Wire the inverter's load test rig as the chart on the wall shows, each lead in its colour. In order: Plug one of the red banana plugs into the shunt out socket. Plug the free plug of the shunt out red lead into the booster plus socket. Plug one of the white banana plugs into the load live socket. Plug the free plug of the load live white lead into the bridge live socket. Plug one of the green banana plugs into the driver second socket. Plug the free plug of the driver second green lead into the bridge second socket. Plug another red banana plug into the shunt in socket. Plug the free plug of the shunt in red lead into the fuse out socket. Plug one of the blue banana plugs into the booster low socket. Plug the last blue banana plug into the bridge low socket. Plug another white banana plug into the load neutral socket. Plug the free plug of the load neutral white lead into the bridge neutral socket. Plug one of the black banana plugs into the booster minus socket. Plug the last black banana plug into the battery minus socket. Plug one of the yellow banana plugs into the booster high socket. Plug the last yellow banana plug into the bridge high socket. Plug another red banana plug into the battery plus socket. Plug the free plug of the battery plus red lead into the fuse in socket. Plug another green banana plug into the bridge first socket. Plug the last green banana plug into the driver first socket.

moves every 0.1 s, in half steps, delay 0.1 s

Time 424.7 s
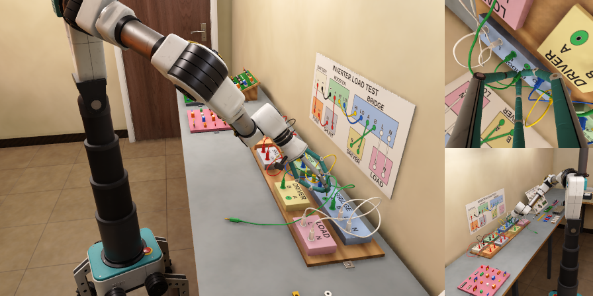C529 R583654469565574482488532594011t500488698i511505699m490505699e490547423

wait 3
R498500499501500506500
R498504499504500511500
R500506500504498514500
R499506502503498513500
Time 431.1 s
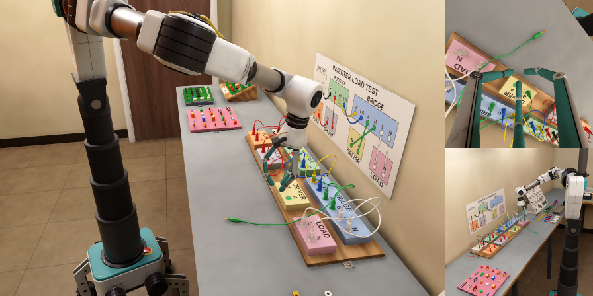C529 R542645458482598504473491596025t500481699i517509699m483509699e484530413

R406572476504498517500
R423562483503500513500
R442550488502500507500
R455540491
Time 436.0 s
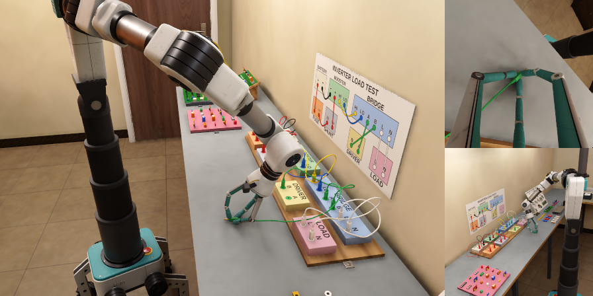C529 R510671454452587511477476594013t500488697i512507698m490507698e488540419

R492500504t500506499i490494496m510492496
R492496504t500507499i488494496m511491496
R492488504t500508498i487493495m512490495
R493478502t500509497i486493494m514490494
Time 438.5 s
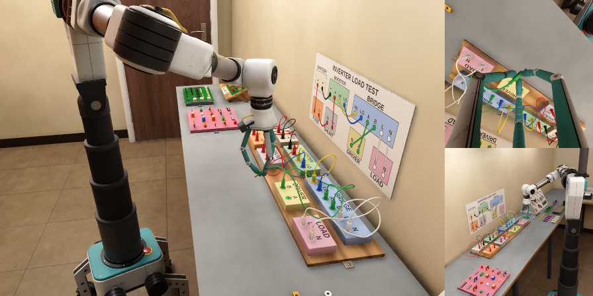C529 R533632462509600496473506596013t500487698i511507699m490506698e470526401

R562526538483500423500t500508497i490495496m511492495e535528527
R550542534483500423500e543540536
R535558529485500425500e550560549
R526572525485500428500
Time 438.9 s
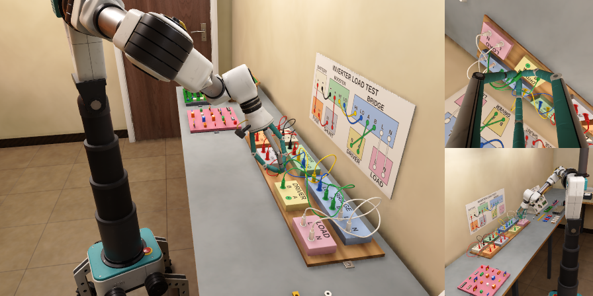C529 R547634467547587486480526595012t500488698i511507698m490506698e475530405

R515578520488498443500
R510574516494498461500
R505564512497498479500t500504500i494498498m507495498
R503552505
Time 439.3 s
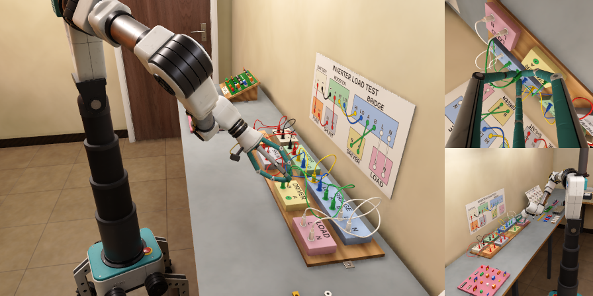C529 R553645470572567480491538592012t500488698i511507698m490506698e483542414

R500538503t500504499
R500528503i495497498
hold
R499506502
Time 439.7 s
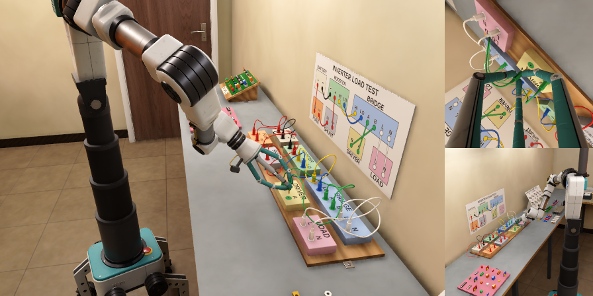C529 R554652470574564480492538592013t500487699i511507699m489506699e485547418

hold
hold
hold
hold
hold
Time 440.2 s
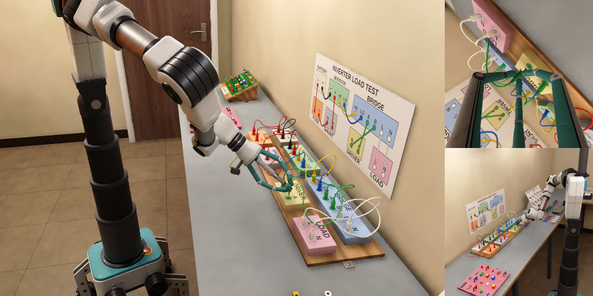C529 R554653470574564480492538592013t500487698i511507699m489506699e485548419

hold
R496502502500500497500
R493508502
R493512502498500496500
R496512502
R500510503
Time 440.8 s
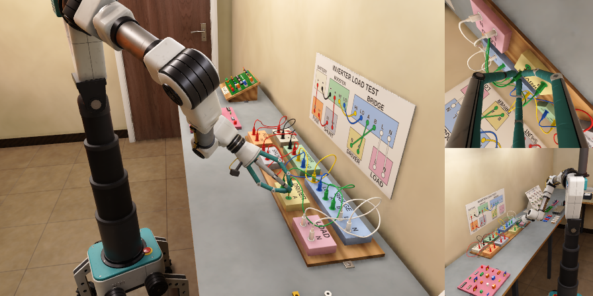C529 R554655470575563480492539592013t500487698i511507699m489506699e485549419

R503510503
R503508503
R499506502500500503500
R498502499503500513500
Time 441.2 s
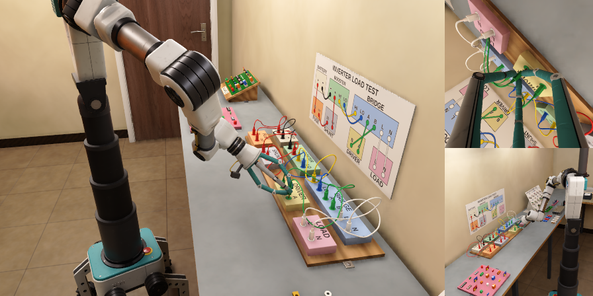C529 R554657471576562479493539592013t500487698i511507698m489506699e486550421

R501498498507500526500
R505492497509500536500
R507490498512500541500
R507490498513500544500
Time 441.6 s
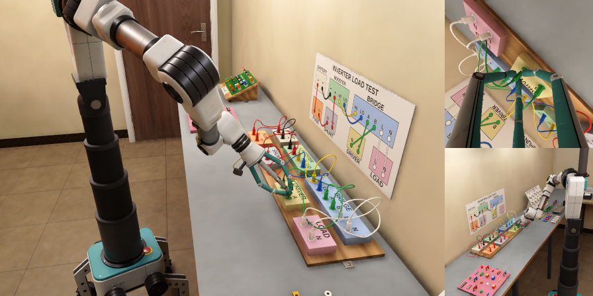C529 R554658470567572481488535593012t500487698i511507698m490506699e485547419

R507490501513500544500
R507490501513500544500i497498499m507495497e503456490
R508490499513500544500
R510492498513500544500i499499500
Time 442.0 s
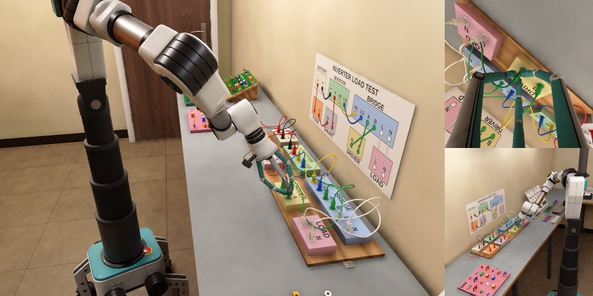C529 R554658470548587487481525595010t500487698i509506698m491505698e485540416

R508492499511500543500
R504492501510500532500
R500494503t500506498i497498499m507495497
hold
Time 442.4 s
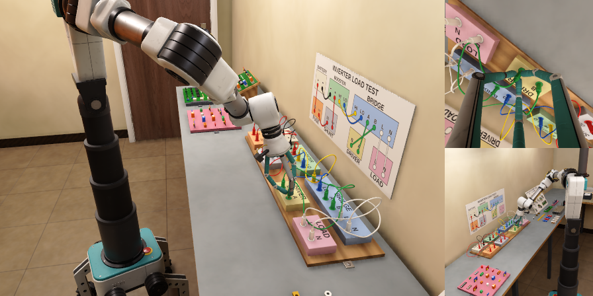C529 R555657470529595492476515596009t500488698i510506698m491505698e487536417

Ri497498499
hold
Rm506494498
Rt500508498i494496498m509493497
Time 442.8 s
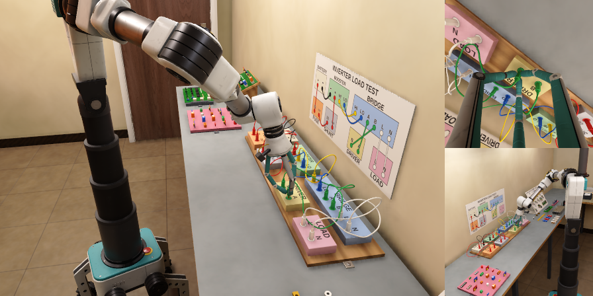C529 R555657470527596493476514596009t500488698i510505698m492505698e487535417

R496498502t500515495i485491494m517488492
R496502502t500521492i479487490m524484487
R496506502i479487490m524483487
R497512500
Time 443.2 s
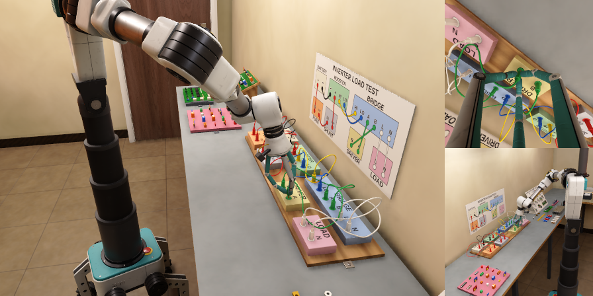C529 R555657471527596493476514596006t500490698i508505698m493505698e487535417

R497520500t500523491i476485488m527481485
R497528500t500526488i472483485m531479481
R497530500t500529487i469481483m534477479
R497530500i469482483
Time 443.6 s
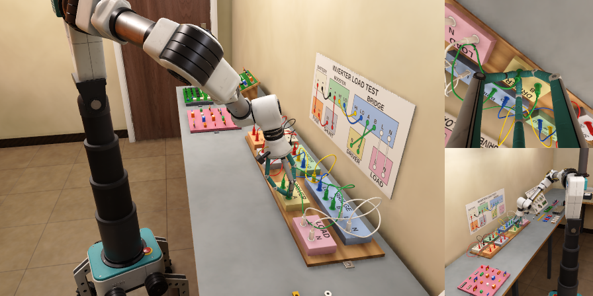C529 R555660471527596493476514596005t500490697i508504697m492504697e488536418

R497526500
Rt500528488i467481482m535480480
hold
hold
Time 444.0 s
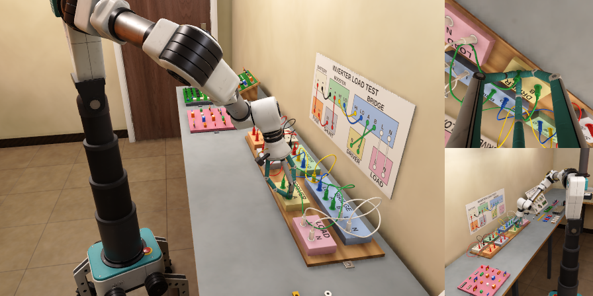C529 R555661471528596493476514596005t500490697i507504696m492504697e488537419

R496510499t500515495i483490493m519490492
R496500499t500501500i500500501m500500501
R496496499t500499500i501500500m499500500
R496492499t500499500i501501500m499501500
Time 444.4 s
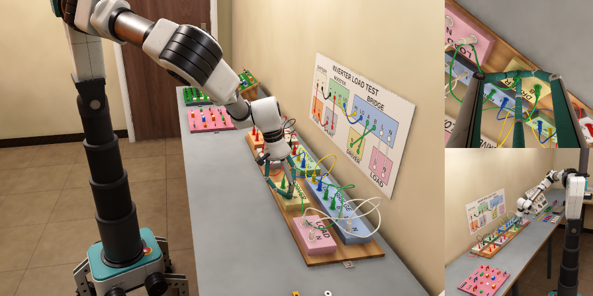C529 R555661471527596493476514596008t500488698i508504697m491504698e488537418

Rt500499499i502501499m499501499
R497490500t500498500i502501500
Ri502501500m499501500
Rt500499500m499500500
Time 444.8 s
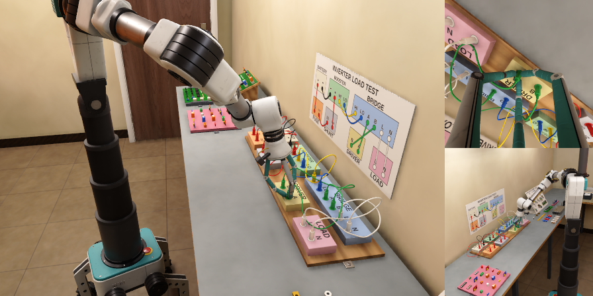C529 R555661471527596493476514596012t500486697i510505696m489506698e488537418

hold
Rt500498501i503502502m496502501
R497494500t500495501i506504502m494504501
R496478502t500489501i511507502m489507501
R494456501t500488501i511506501m490507501
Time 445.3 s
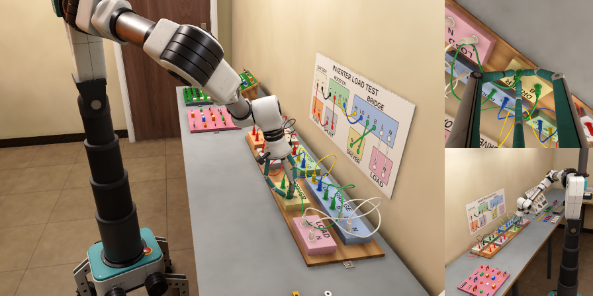C529 R555660471527596493476514596019t500483698i513508698m486508698e488537418

R492426501
R490400499
R484376494i502501500
R477362486m499500500
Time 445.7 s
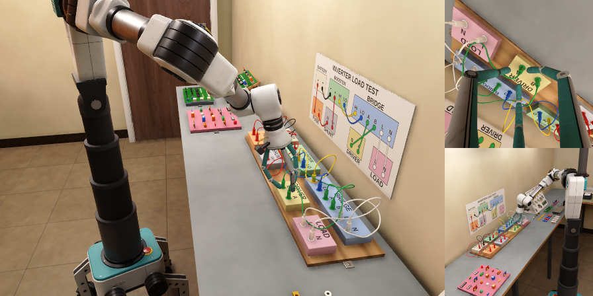C529 R554649470527596493476514596043t500472699i524514699m476514699e485534414

R460366467
R444380443
R428414421
R421448411
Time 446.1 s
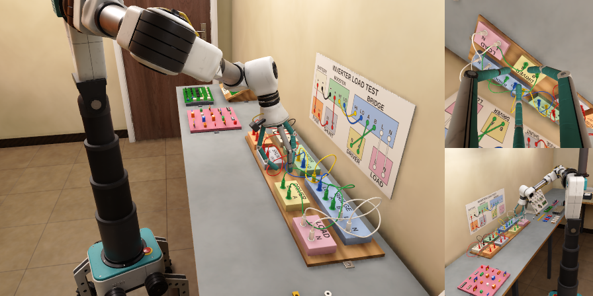C529 R548629465527596493476514596044t500472699i525514699m475514699e476527405

R425474414
R437488426
R451494441e430488468
R462498455e447494476
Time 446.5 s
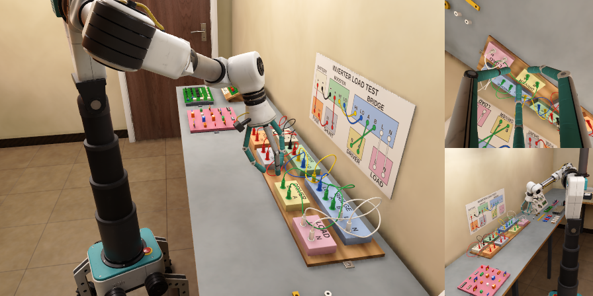C529 R537625452527596493476514596044t500472699i525514699m475514699e460522396

R475498474
R485498487
hold
hold
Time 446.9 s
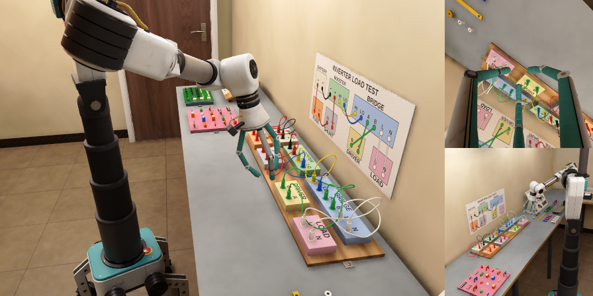C529 R534625447527596493476514596044t500472699i525514699m475514699e453521392

hold
hold
hold
hold
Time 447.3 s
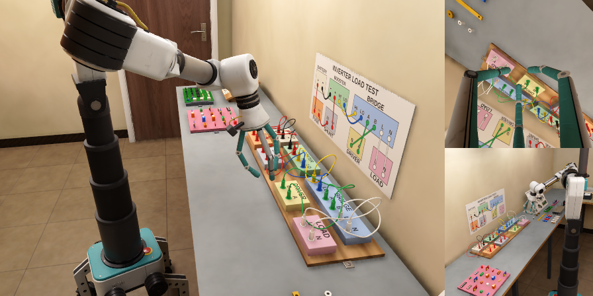C529 R534625447527596493476514596044t500472699i525514699m475514699e453521392

hold
hold
hold
hold
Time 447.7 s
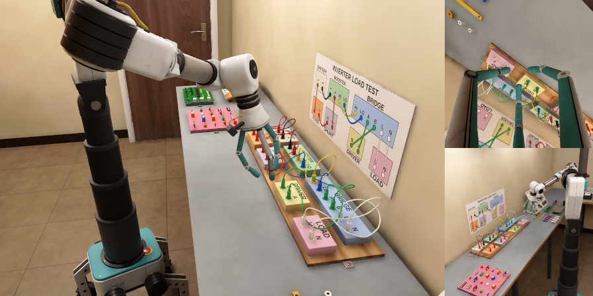C529 R534625447527596493476514596044t500472699i525514699m475514699e453521392

done
